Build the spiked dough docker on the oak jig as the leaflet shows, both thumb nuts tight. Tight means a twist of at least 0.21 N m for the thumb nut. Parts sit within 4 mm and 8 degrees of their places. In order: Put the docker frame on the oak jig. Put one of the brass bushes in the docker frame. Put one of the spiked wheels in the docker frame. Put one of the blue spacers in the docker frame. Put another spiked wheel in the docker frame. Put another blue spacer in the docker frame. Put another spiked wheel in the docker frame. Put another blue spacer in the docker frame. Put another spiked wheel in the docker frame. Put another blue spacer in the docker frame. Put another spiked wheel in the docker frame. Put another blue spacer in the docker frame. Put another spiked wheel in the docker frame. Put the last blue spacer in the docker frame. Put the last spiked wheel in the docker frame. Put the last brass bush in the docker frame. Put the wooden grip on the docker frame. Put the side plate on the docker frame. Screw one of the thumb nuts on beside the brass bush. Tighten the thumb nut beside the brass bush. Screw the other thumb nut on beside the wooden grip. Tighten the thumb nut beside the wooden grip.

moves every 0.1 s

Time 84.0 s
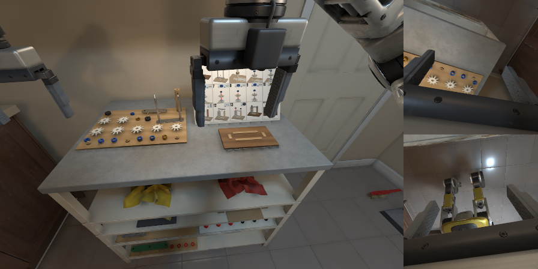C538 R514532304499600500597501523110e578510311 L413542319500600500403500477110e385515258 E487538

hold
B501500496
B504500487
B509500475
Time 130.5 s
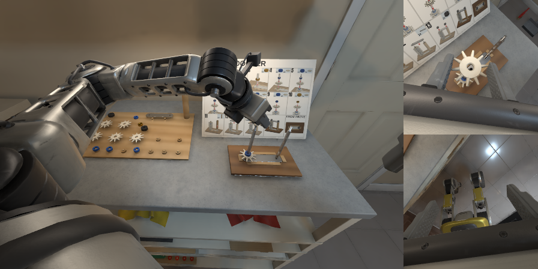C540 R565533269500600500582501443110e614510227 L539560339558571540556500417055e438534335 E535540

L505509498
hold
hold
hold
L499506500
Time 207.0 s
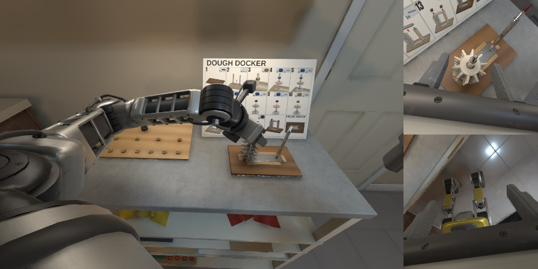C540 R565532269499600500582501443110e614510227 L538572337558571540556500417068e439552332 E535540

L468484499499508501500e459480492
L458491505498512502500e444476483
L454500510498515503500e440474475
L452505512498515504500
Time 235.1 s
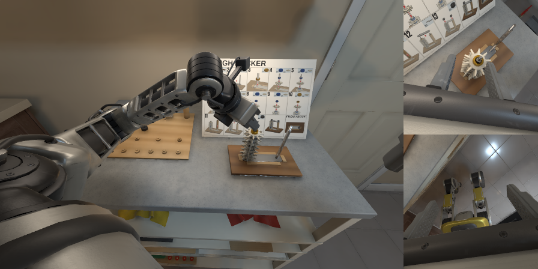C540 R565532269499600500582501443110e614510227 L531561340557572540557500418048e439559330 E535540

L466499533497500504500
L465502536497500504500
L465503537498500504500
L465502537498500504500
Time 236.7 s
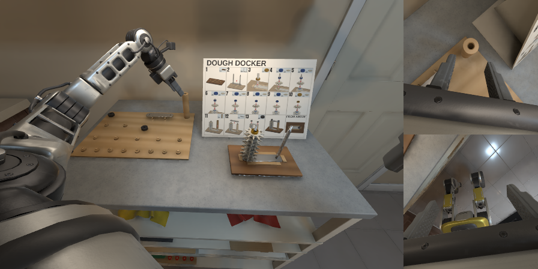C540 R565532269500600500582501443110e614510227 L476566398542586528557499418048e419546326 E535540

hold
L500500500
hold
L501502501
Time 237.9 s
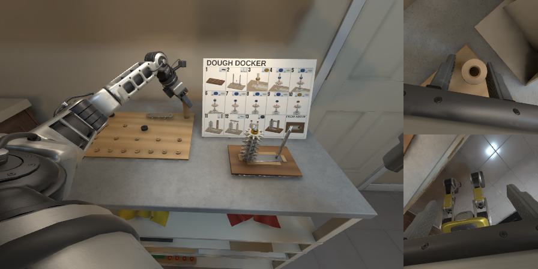C540 R565532269500600500582501443110e614510227 L483582404541587528557500418048e426552328 E535540

hold
L500500500500500499471
L500500500
hold
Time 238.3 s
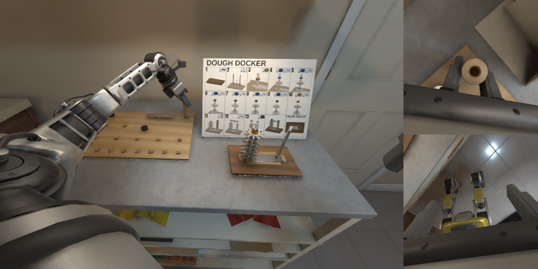C540 R565532269499600500582501443110e614510227 L483582404541587528557500418026e426552328 E535540

hold
L500498500
L500488500500500500492
L501476499
L504471492500501501500
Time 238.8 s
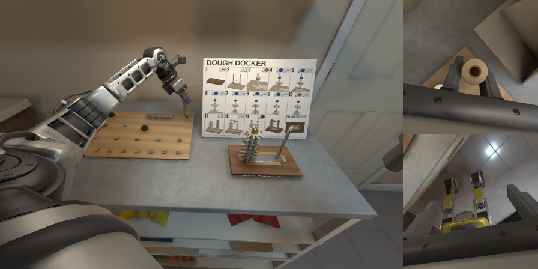C540 R565532269500600500582501443110e614510227 L484577404541587528557500418026e427550328 E535540

L509471484500503501500
L515470475500504500500
L520468467500505499500
L524468463500507500500
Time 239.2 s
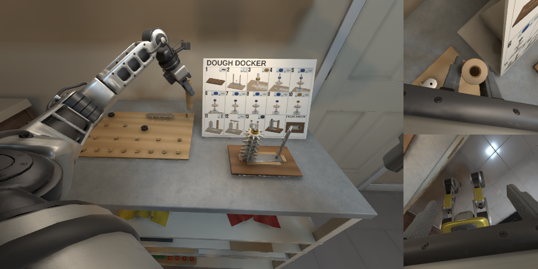C540 R565532269500600500582501443110e614510227 L490563393543586527552500415026e425547329 E535540

L527471462500507500500
L532477462499507500500
L536482462499507500500
L539489464500506500500
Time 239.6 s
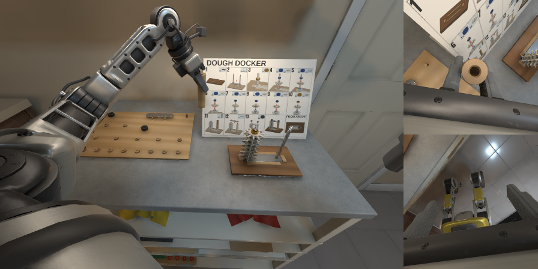C540 R565532269500600500582501443110e614510227 L504553377545587522543500410026e430546331 E535540

L542495467500506500500
L545500469499505500500
L546502471499504500500
L546499472500503499500
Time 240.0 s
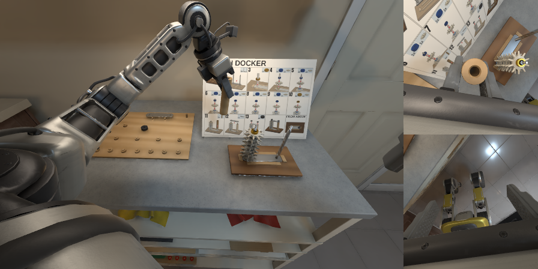C540 R565532269500600500582501443110e614510227 L523552363546587518536500407026e443546335 E535540

L546496473500502499500e540501504
L546492473e544499502
L546489473e544491501
L545485473501499500500e543486499
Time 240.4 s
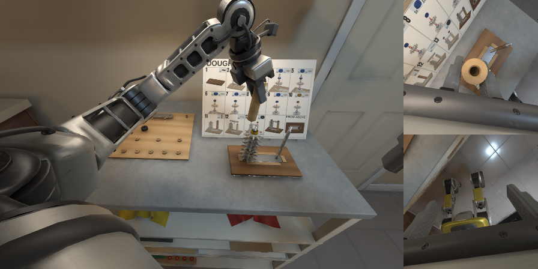C540 R565533269500600500582500443110e614510227 L544549351547587517535500406026e462545336 E535540

L543483474501498499500e543485496
L540485476500498499500e541486493
L536489479500498500500
L525498486
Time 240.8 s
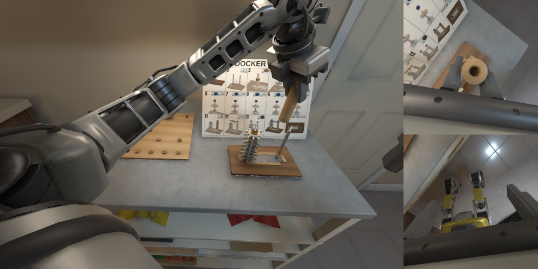C540 R565533269500600500582501443110e614510227 L562543340546587519537500407026e480539333 E535540

L514506492500499499500
L505506497
L501502499
hold
hold
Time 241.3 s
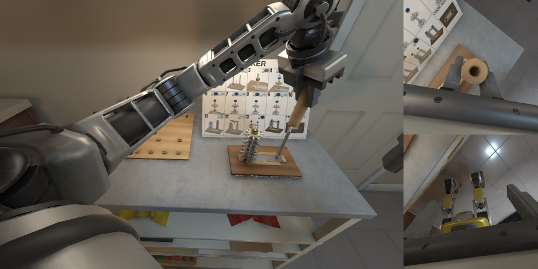C540 R565533269500600500582501443110e614510227 L566544338546586519538500408026e482539332 E535540

L498503500
L498506499
L498509499
L499512500
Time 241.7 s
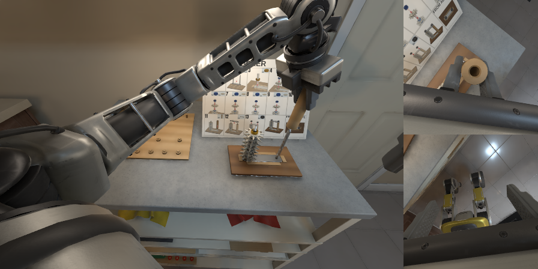C540 R565533269499600500582501443110e614510227 L565547337546586519538500408026e481541332 E535540

L500515500
L500517500
L500525500
L500532500500500501500
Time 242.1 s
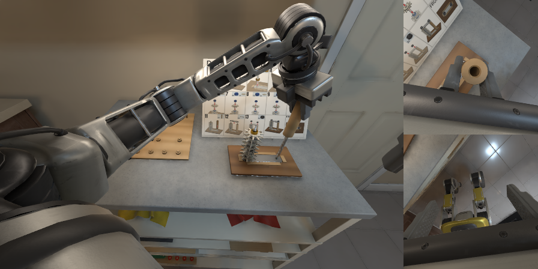C540 R565533269499600500582501443110e614510227 L565555337547586519538500408026e479546332 E535540

L499538500
L499542500
L499539500
L499533500
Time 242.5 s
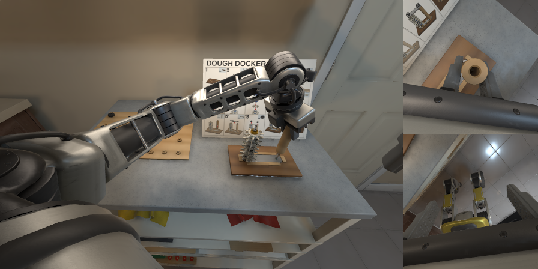C540 R565533269499600500582501443110e614510227 L565573337546587519538500408026e474555331 E535540

L499523500
L499515500
L499507500
L499502500
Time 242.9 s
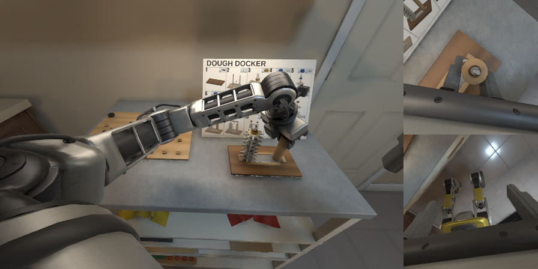C540 R565533269499600500582501443110e614510227 L566580337546587519538500408026e473559330 E535540

hold
hold
L499500500500500500522
hold
hold
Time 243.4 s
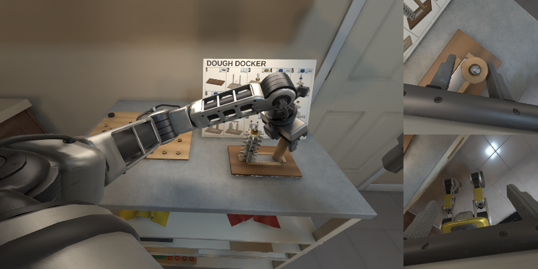C540 R565533269500600500582501443110e614510227 L565580337546587519538500408048e473559330 E535540

hold
L498494499
L493484498
L487473497
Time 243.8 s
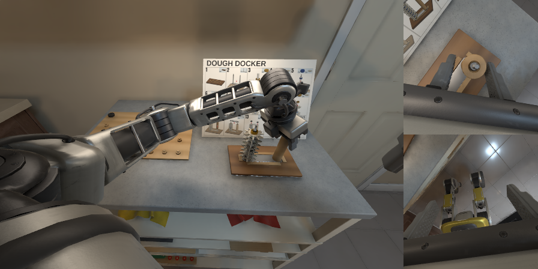C540 R565533269499600500582501443110e614510227 L564577337546586519538500408048e472558331 E535540

L480466496500501500500e492489506
L471467500500503500500e482490507
L460474506500505501500e470492507
L453482511500506501500
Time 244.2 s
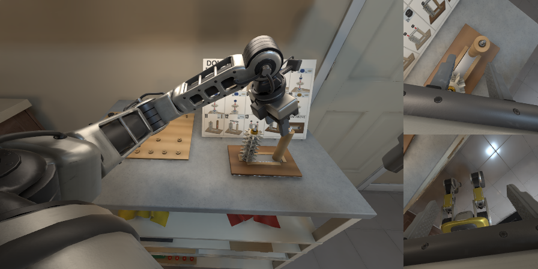C540 R565533269499600500582501443110e614510227 L551563337547586518534501406048e464553334 E535540

L451490515499506500500
L451496518499505500500
L451499521500504501500
L451502523500503501500
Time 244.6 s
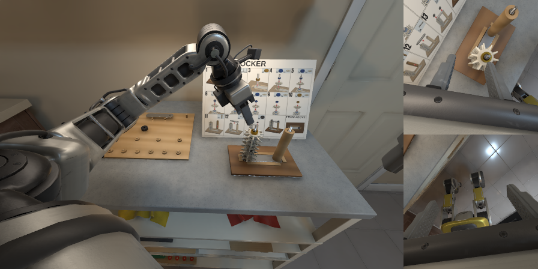C540 R565533269499600500582501443110e614510227 L529560345548587514527500404048e442552333 E535540

L453506525
L454509526500501500500
L456511528
L457512529
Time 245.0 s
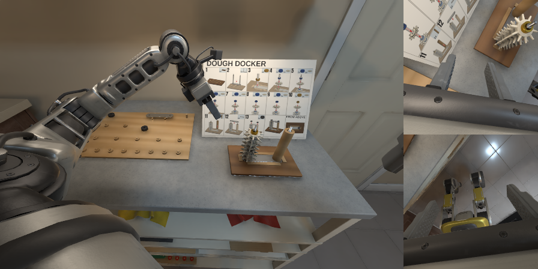C540 R565533269499600500582501443110e614510227 L509564356549586513525500403048e422550326 E535540

L458514530
L458515531
L459515531
L460515531500501501500
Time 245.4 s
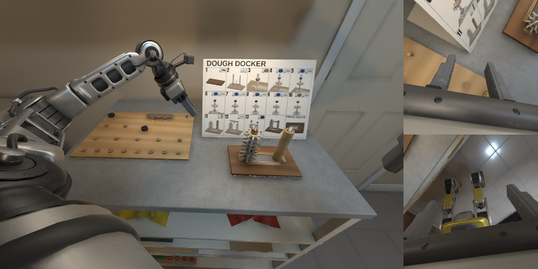C540 R565533269499600500582501443110e614510227 L490570370549586513525500403048e410546319 E535540

L461515532500502501500
L461516533500503500500
L462517533500503500500
L462517533500503500500
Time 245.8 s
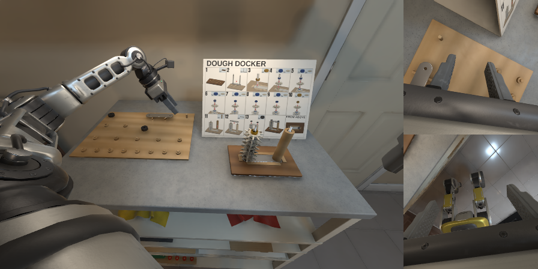C540 R565533269499600500582501443110e614510227 L472577384549586511521500402048e409545318 E535540

L463517534500504501500
L465518533501505501500
L467519531501505501500
L473518526500504501500
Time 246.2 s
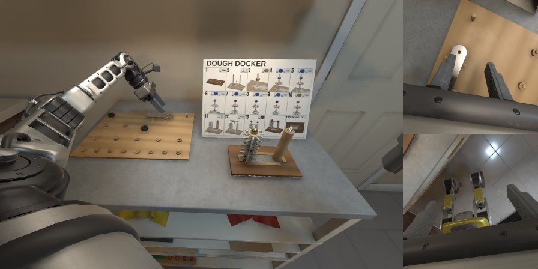C540 R565533269499600500582501443110e614510227 L458584397550586508515500401048e417548324 E535540

L482516518
L491511510500501501500
L497505504
hold
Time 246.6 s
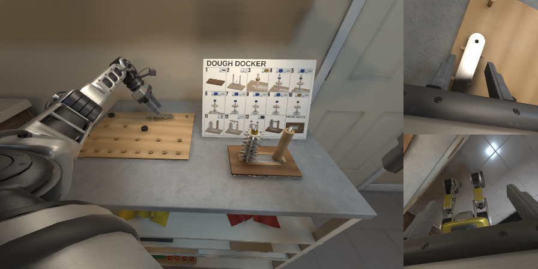C540 R565533269500600500582501443110e614510227 L451590404550586506512499401048e425547329 E535540

hold
hold
L500509501500501500503
L500517501
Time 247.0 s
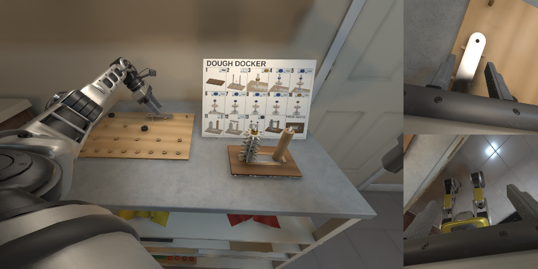C540 R565533269500600500582501443110e614510227 L450592404549587506512500401051e426547329 E535540

L501518501500501500495
L500515500
L500509500
hold
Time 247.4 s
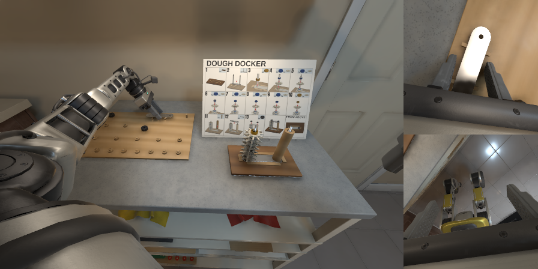C540 R565533269499600500582501443110e614510227 L451598404550587505511500401046e428549329 E535540

hold
hold
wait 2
L500500500500500500477
hold
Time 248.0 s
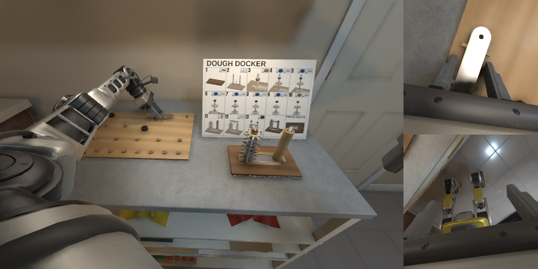C540 R565533269499600500582501443110e614510227 L451598404549587505511500401032e428549329 E535540

hold
hold
L501494499
L503483497
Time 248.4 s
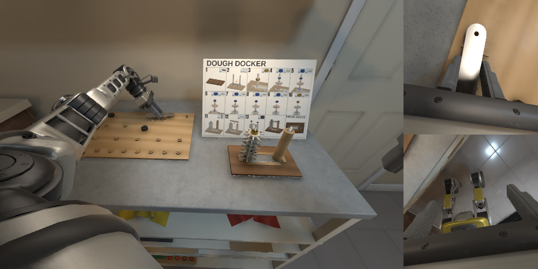C540 R565533269499600500582501443110e614510227 L451596404549587505511500401031e427549329 E535540

L510474490501501500500
L520470481501502499500
L528471473500503499500
L533474469499504500500
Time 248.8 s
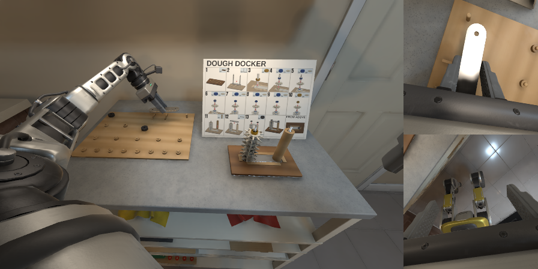C540 R565533269499600500582501443110e614510227 L461584395549587504507501400031e417548324 E535540

L535477467499504500500
L536478467499504499500
L536479468500504499500e496501497
L536479468500503499500
